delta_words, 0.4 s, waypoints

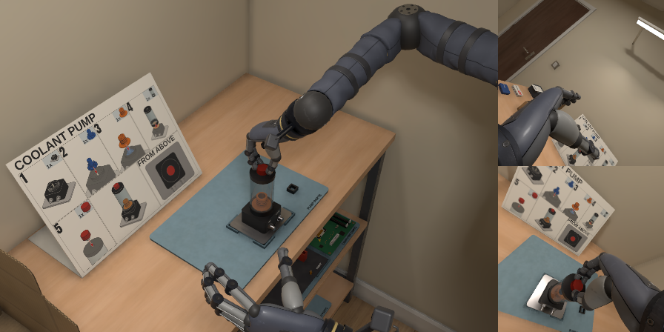R 34 819 889, -1 100 -1, -76 0 65, 18, tips 15 29 124, 24 62 126, 5 61 125, -10 43 56, -22 42 51. L 2 633 479, -40 -11 91, 89 19 42, 96, tips 15 12 123, 21 -106 124, 4 -106 125, -13 -107 122, -28 -104 102. Camera 1860, 0 68 74, 100 0 0

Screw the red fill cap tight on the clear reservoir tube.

R down 1 near 1 cw 50 close 15t502514496i498489496m500493497r500500500l501500501 L near 1
